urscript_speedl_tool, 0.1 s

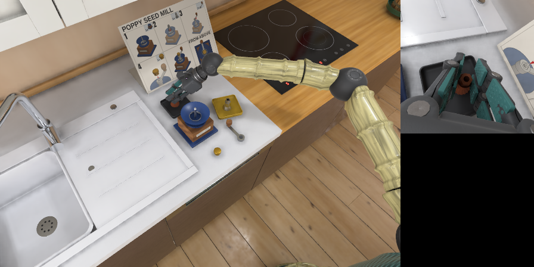R -115 850 742, -71 70 -6, -8 1 100, 21. Camera 908, 0 84 54, 100 0 0

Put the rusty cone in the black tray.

speedl(in_tool([0.000, -0.003, -0.002, -0.03, 0.03, -0.04]), a=5)
rq_move(150)
